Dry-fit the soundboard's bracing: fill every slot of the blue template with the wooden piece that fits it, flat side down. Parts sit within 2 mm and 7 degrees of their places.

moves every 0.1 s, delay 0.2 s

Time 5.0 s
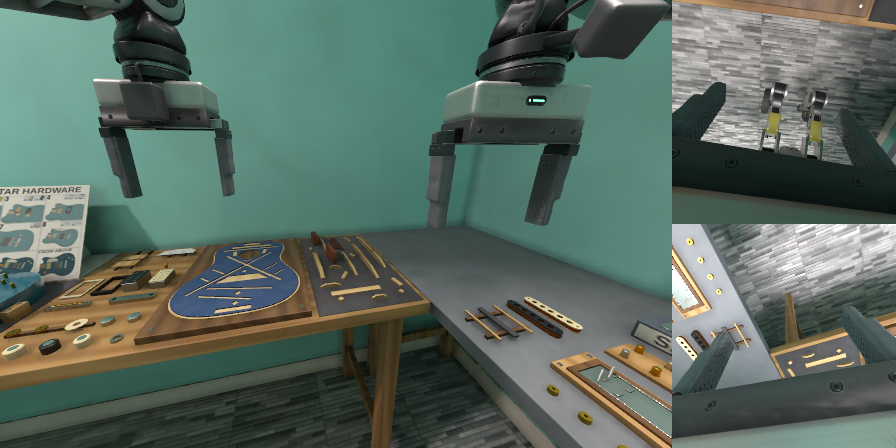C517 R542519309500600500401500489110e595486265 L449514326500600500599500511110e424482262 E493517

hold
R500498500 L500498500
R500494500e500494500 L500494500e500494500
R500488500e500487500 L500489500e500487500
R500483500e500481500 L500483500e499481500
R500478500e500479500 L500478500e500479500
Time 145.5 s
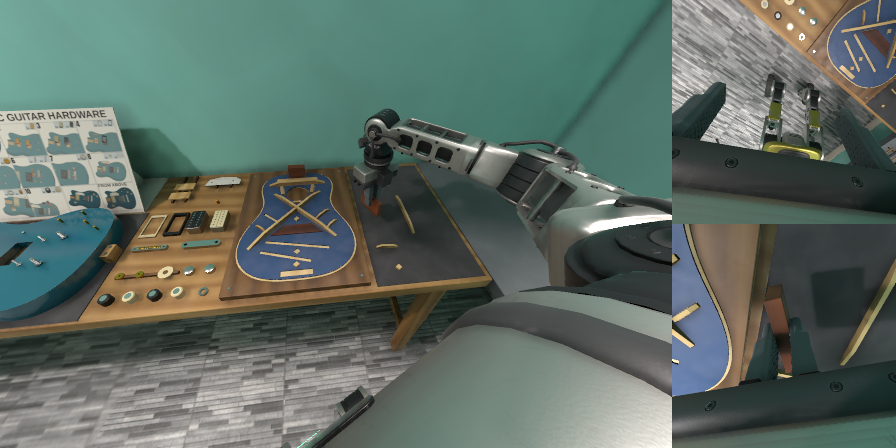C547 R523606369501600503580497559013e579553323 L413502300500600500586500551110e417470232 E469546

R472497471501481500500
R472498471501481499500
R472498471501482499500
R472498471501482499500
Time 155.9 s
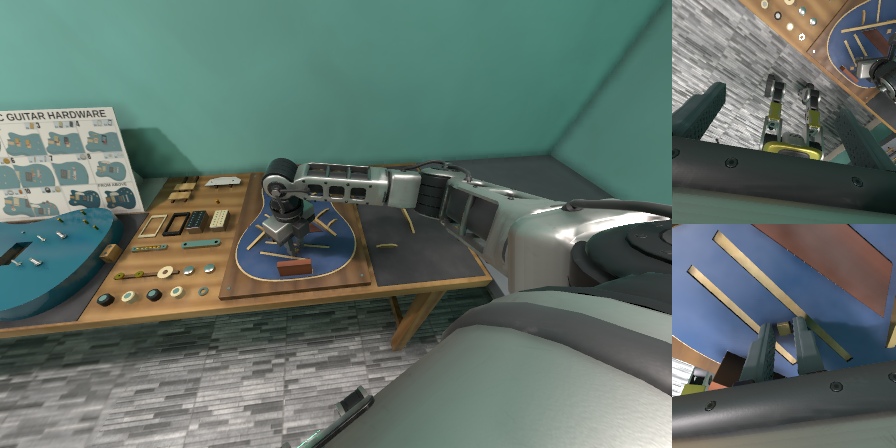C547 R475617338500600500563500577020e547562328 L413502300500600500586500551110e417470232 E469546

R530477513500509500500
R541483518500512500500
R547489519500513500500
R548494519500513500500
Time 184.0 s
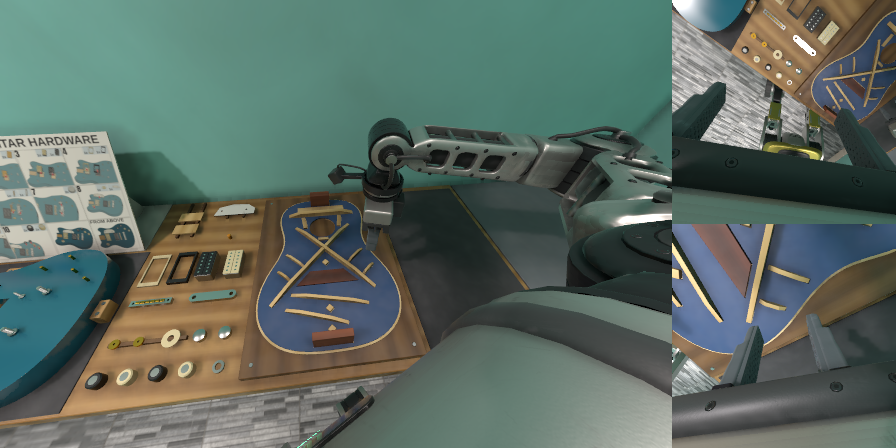C547 R520596329500600500519500598045e592544318 L413502300500600500586500551110e417470231 E469546

hold
hold
hold
hold
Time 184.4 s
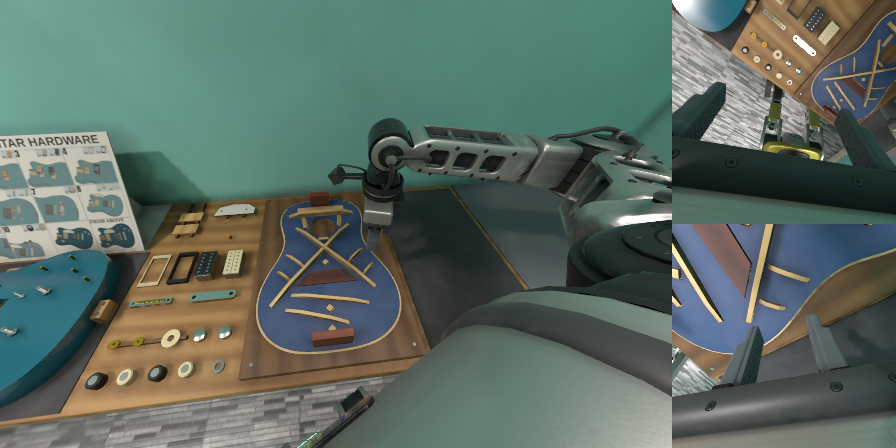C547 R520596329500600500519500598045e592544318 L413502300500600500586500551110e417470231 E469546

hold
hold
hold
hold
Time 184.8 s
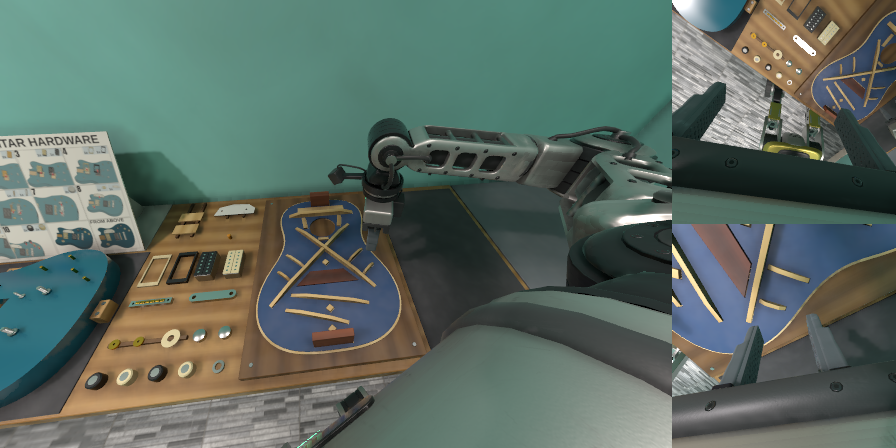C547 R520596329500600500519500598045e592544318 L413502300500600500586500551110e417470231 E469546

done
